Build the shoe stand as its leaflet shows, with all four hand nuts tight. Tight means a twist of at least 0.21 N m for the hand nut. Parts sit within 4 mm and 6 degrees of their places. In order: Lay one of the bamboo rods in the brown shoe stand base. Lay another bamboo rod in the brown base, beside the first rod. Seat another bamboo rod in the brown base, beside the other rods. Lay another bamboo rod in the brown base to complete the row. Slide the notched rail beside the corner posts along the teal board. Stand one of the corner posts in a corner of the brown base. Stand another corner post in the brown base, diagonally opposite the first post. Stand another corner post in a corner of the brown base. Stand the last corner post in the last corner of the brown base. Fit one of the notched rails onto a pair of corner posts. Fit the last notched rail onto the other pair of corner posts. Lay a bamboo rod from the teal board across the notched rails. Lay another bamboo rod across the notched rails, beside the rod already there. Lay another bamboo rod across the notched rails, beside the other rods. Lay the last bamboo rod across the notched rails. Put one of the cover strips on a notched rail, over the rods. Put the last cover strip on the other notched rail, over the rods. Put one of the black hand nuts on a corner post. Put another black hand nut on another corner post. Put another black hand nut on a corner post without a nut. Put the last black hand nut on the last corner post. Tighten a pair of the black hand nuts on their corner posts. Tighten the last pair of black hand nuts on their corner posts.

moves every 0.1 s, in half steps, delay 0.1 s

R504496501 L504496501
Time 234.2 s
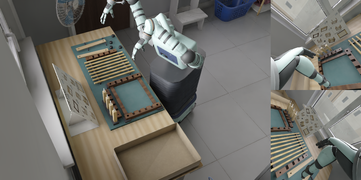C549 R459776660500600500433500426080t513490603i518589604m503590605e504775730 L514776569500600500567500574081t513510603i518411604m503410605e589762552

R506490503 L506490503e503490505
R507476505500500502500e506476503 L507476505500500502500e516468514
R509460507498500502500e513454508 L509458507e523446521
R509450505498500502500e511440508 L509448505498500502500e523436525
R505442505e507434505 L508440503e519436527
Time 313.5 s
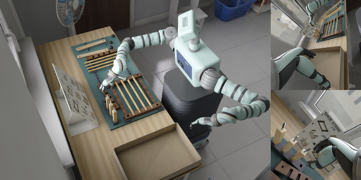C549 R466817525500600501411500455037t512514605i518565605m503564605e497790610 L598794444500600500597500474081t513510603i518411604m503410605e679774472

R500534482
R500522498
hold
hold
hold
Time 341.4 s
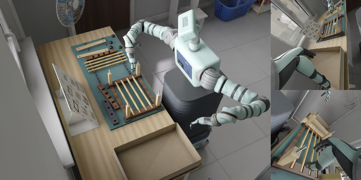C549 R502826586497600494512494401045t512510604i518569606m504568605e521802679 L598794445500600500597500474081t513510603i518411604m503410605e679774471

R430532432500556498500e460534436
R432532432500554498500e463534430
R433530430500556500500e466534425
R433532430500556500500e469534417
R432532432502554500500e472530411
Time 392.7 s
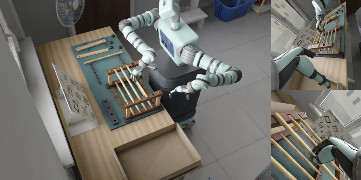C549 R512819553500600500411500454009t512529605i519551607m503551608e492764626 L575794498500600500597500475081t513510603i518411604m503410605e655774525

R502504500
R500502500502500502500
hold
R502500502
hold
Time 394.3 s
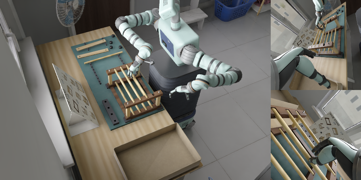C549 R505816562498600503419500441019t512524605i519556606m503556607e485764634 L575794498499600500597501475081t513510603i518411604m503410605e655774525

R440494589500460498500i499501500
R442494589500460498500i500499500
R444496587500460498500m500499500
R444502587502460498500
R442508587502462500500
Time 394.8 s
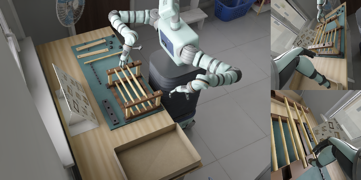C549 R489815585499600502447501415023t513522605i518557606m503557606e471775669 L575794498499600500597501475081t513510603i518411604m503410605e655774525

R442522583500462498500e508550618
R445534581500462498500e518552607
R445540579500464500500
R447542578500464500500
R449542578500464498500
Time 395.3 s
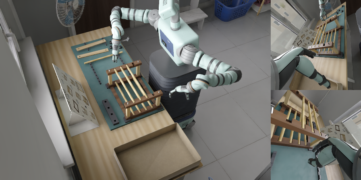C549 R472824609499600501484501401023t513522605i518557606m503557606e475788705 L574794498500600500597501475081t513510603i518411604m503410605e655774525

R447542580500464500500
R447542580500464500500
R449542578500464500500
R449542578500462500500
R447542578500464500500
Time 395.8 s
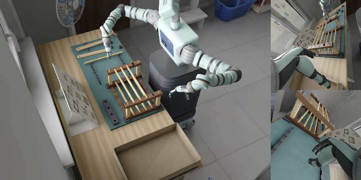C549 R459835628500600500514500401023t513522605i518557606m503557606e481792717 L575794498500600500597501475081t513510603i518411604m503410605e655774525

R450542574500464500500
R454540569502466502500
R465536552502474502500
R479532534502484500500
R492518517
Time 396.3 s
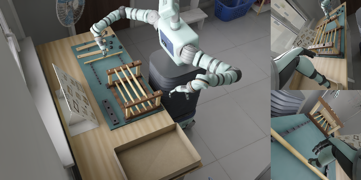C549 R447847645501600499542499409023t513521605i518557606m503557606e484798719 L574794498500600500597500475081t513510603i518411604m503410605e655774525

R499504506502498502500
hold
hold
hold
R502512500
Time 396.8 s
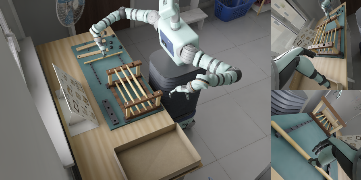C549 R446848647500600500543500410023t513521605i518557606m503557606e484799718 L575794498500600500597500475081t513510603i518411604m503410605e655774525

R502528500
R502530502
R502524502
R502514500
hold
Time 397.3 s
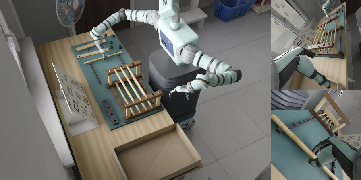C549 R446856646500600500543500410023t513521605i518557606m503557606e484803717 L574794498500600500597500475081t513510603i518411604m503410605e655774525

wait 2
Rt499505500i501497500m500496500
hold
Ri500497500
Rt500505500i500497500m500496500
Rt500506500i499497500
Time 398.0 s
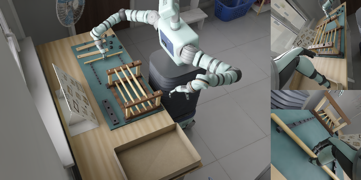C549 R446856646500600500543500410015t512526605i519554606m503553606e484803717 L574794498500600500597500475081t513510603i518411604m503410605e655774525

Rt501506500i500497500m500496500
Rt501506499i500497500m500496500
Rt501508499i500497500
Rt501510498i500497500m501496500
Rt501511497m501495499
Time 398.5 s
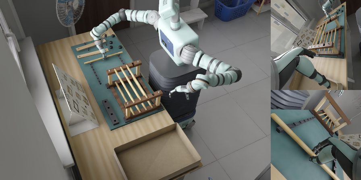C549 R446856646500600500543500410010t512529605i519552606m503551607e484803717 L574794498500600500597500475081t513510603i518411604m503410605e655774525

R502498502t501511497i499497500
Rt500511497i499496499
R502494500
R502478498
R507458495500502500500
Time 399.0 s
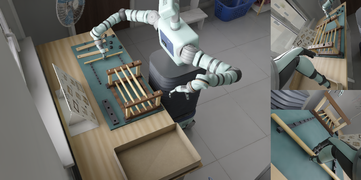C549 R446855647500600500543500410009t512530605i518552607m504552608e484803717 L574794498500600500597500475081t513510603i518411604m503410605e655774525

R521442481500510500500
R536432460500520500500
R547428448500528500500
R554430441498530500500
R557430437498532498500
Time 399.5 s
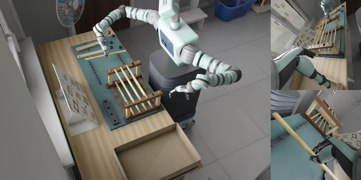C549 R453840639499600501530501405009t512530605i518552607m504552608e484795720 L574794498500600500597500475081t513510603i518411604m503410605e655774525

R555430437498532498500
R555430437498532500500
R557430437498532500500
R557430437498532500500
R557432437500532500500
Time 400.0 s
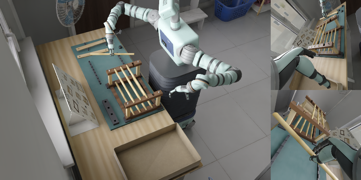C549 R470820619499600501497501400009t512530605i518552607m504552608e478783713 L574794498500600500597500475081t513510603i518411604m503410605e655774525

R559440433500534498500
R562452430498536498500
R567472424498538500500
R571488421498540500500
R573496421498542500500
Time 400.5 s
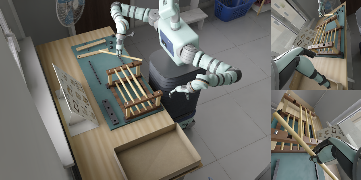C549 R484809602500600501468501405009t512530605i518552607m504552608e472774694 L574794498500600500597500475081t513510603i518411604m503410605e655774525

R571498421498542500500
R571498421498542500500
R571498421498542500500
R571498421498542500500
R571498423498542500500e570454370
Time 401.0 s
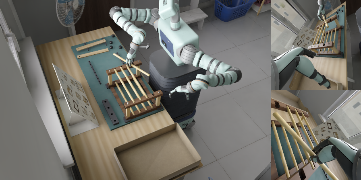C549 R506809576500600501431501428009t512530605i518552607m504552608e479757650 L575794498500600500597500475081t513510603i518411604m503410605e655774525

R571498423498540500500e581462380
R566502428498538500500e587470397
R547518452498528500500e562494428
R525530477498514498500
R509520493498506498500
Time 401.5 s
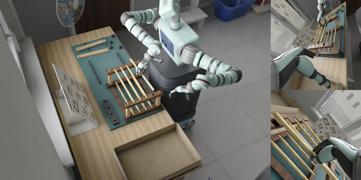C549 R521811559499600501412500452009t512530605i518552607m504552608e496751628 L575794498500600500597500475081t513510603i518411604m503410605e655774525

hold
hold
R502496502
hold
hold
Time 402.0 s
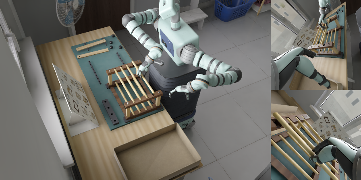C549 R522814558500600500411500454009t512530605i518552607m504552608e497752625 L575794498500600500597500475081t513510603i518411604m503410605e655774525

R502498500496500499500
R504498501494500497500
R504504501
R502512502
R502516502
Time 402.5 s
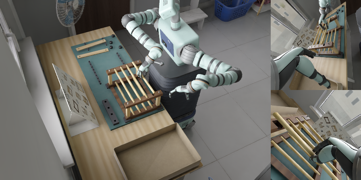C549 R523815557501600498411500454009t512530605i518552607m504552608e497753626 L574794498500600500597500475081t513510603i518411604m503410605e655774525

R501516504
R499508508
R497500510
R499500508502500502500
R501504504504500503500
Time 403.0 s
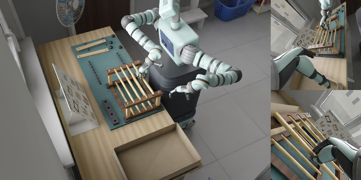C549 R522819558501600498411500454009t512530605i518552607m504552608e496755625 L575794498500600500597500475081t513510603i518411604m503410605e655774525

R502506500506500503500
R502506498506500503500
R502502500
R502500502
hold
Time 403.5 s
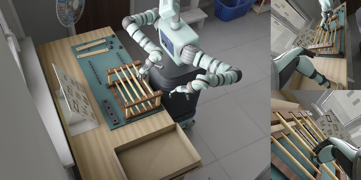C549 R522821558499600502411500454009t512530605i518552607m504552608e498756624 L575794498500600500597500475081t513510603i518411604m503410605e655774525

hold
hold
Rt500502499i500497499m500496498
R502496502t500501500i500499500m500499500
R502494502t500499500i500501500m500501500
Ri500502500m500502500
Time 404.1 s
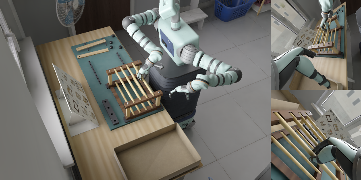C549 R523821558499600502411500454011t512529606i518553607m503552608e498756624 L575794498500600500597500475081t513510603i518411604m503410605e655774525

R499488504t500499500i500502500m500502500
R499480504t500498500i500503500m500503500
R502476502t500495499i500505499m500504499
R502476502t500493499m500505498
Ri500502499m500503498
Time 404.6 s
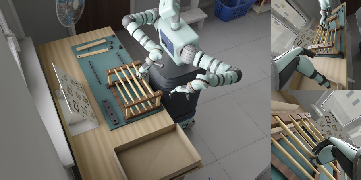C549 R523817558499600502411500454018t512526605i518557606m503556607e498754624 L575794498500600500597500475081t513510603i518411604m503410605e655774525

Rt501497499i500500499m500501498
R500496502m500499499
Ri500499500
hold
Rt500497501i499504501m500496498
Rt500487502i498515502m500486488
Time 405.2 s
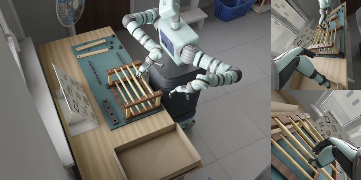C549 R522816558499600502411500454023t513522604i518557606m503557605e498752625 L575794498500600500597500475081t513510603i518411604m503410605e655774525

Rt500476501i496525500m501480473
Rt500472498i496526497m502484465
Rt500479497i497518496m501493471
Rm501498485
hold
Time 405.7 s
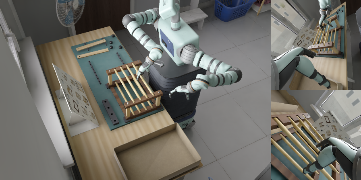C549 R522816558499600502411500454057t513492604i514587604m505536567e498752625 L575794498500600500597500475081t513510603i518411604m503410605e655774525

Rm500500497
hold
hold
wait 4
R497496506500498500500t500502501i499498501
R472496512500492500500t500509499i499489498
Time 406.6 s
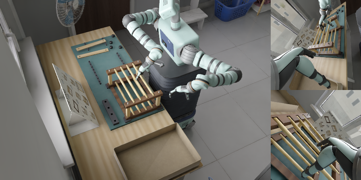C549 R522816558499600502411500454060t513490603i513589604m505536563e498752625 L575794498500600500597500475081t513510603i518411604m503410605e655774525

R443496521500484500500t500513495i499483490
R417496531500478500500t500514489i500485488e426544567
R402496539500474498500t500512488
R397496543500470498500t500504499i500499500m500500499
R401494547500470500500t500501498i500499498
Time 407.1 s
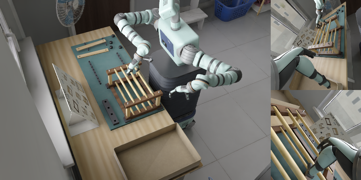C549 R502815565500600502422501438033t513507594i513570593m505536563e483761639 L574794498500600500597500475081t513510603i518411604m503410605e655774525

R404494552500470500500t500501498i500499500
R406496554500468500500t500504497i501496498m500500499
R407496558500468500500t500507499i501494499m500500497
R409498564498468500500t500500498i500500498m500500501
R412510567498468500500t500500499i500501500m500500501
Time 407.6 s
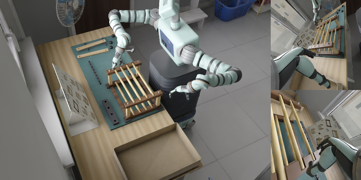C549 R476815579500600502443501418027t513512593i513566592m505536560e471773668 L575794498499600500597501475081t513510603i518411604m503410605e655774526

R418524570500470500500t500497498i500503499m500500502
R424534572500470500500
R428536573500468500500t500499499i500501499
R431538577500468502500
R434538582500470502500
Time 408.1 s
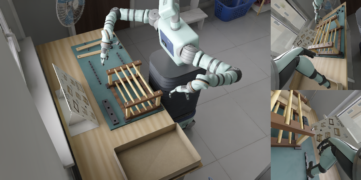C549 R454823598500600501470501405030t513510591i513569591m505536562e471783691 L575794498500600500597501475081t513510603i518411604m503410605e655774525

R440538585500470500500
R444538587500470500500
R446538588500470500500
R451538590502470500500
R455536593502470500500
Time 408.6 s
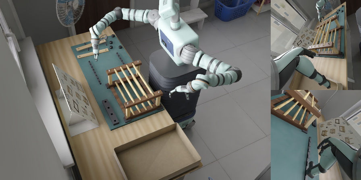C549 R437834621500600500498500400030t513509591i513569591m505536562e475791704 L575794498500600500597500475081t513510603i518411604m503410605e655774525

R457536595500470500500
R463538596500472502500
R467538596502472502500
R469538597502472500500
R474536591502474500500
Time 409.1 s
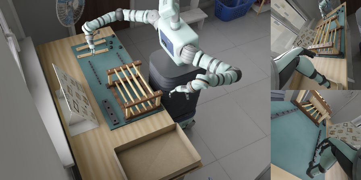C549 R426845647500600500525500403030t513509591i513569591m505536562e478797709 L574794498500600500597500475081t513510603i518411604m503410605e655774525

R482536570502480500500
R490532545502488500500
R497518524
R501504506502498500500
hold
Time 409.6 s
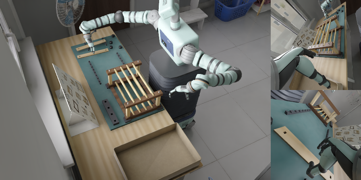C549 R422853661500600500538500407030t513509591i513569591m505536562e478801706 L574794498500600500597500475081t513510603i518411604m503410605e655774525

hold
hold
hold
R504514501
R504530501500500502500
R502534502
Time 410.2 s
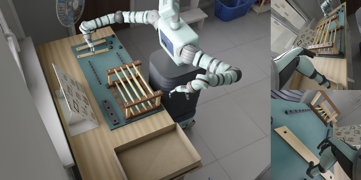C549 R423855661500600500538500407030t513509591i513569591m505536562e478801706 L574794498500600500597500475081t513510603i518411604m503410605e655774525

R502528502
R504516501
hold
hold
Rt501505500i500495501
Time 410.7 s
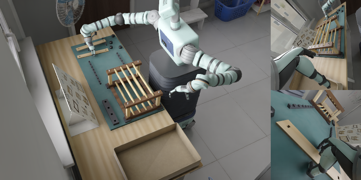C549 R423861661500600500538500407030t513509591i513569591m505536562e479805705 L574794498500600500597500475081t513510603i518411604m503410605e655774525

hold
Ri500495500
Rt501504500i501495500
Ri501495500
Rt500503500i500495500
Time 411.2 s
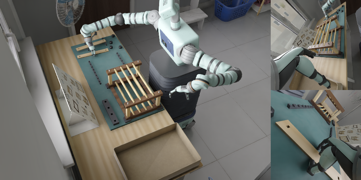C549 R423861661500600500538500407023t513514591i513565591m505536562e478805705 L575794498500600500597500475081t513510603i518411604m503410605e655774525

Ri500495500
Ri501495500
Rt500499500i500499500
Rt500503499i501496499m500500498
Rt500507498i501493497m500500497
Rt500508498i501492497
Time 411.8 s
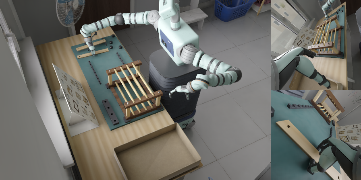C549 R423861661500600500538500407019t513517591i514560591m505536561e479805705 L575794498500600500597500475081t513510603i518411604m503410605e655774525

R500494502t501509498i501490497m500500497
R500488502m500500497
R505478497t501509497
R511464491m500500497
R523454477
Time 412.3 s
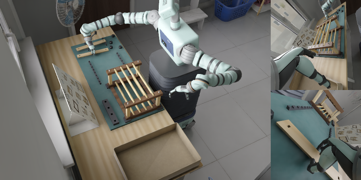C549 R423858660500600500538500407018t514517591i514559592m505536557e478804706 L574794498500600500597500475081t513510603i518411604m503410605e655774525

R545452452e504476527
R559450433i502490496m500500498
R566450428498498498500
R566452426498496498500
R566452426m500501499
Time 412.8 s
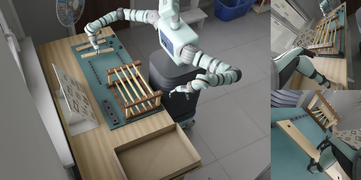C549 R436846645499600501538501408018t514518591i514559592m505537554e480798712 L575794498500600500597500475081t513510603i518411604m503410605e655774525

R566452426
R566452426498498500500
R566452426
R566450426498498498500
R566450426498498498500
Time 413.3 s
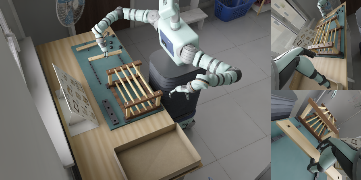C549 R454833625499600501540501408018t514518591i514559592m505537553e478794710 L574794498500600500597500475081t513510603i518411604m503410605e655774525

R566452426498498500500
R566452428498498500500
R566452428
R566452428498498500500e482474437
R566452428
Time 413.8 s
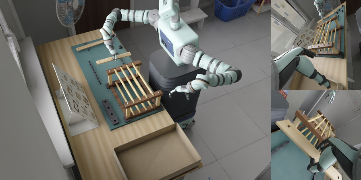C549 R472821604499600500541501409018t514518591i514559592m505537553e473789697 L574794498500600500597500475081t513510603i518411604m503410605e655774525

R564452428498498500500
R564454430
R552472444498498500500
R535502464
R518514484
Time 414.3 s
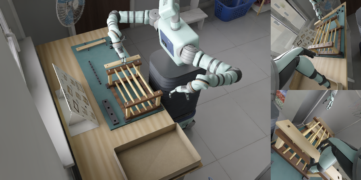C549 R488812586499600500543500410018t514518591i514559592m505537553e470782678 L575794498500600500597500475081t513510603i518411604m503410605e655774525

R506508497
hold
hold
hold
R501504504502498500500
R503508506
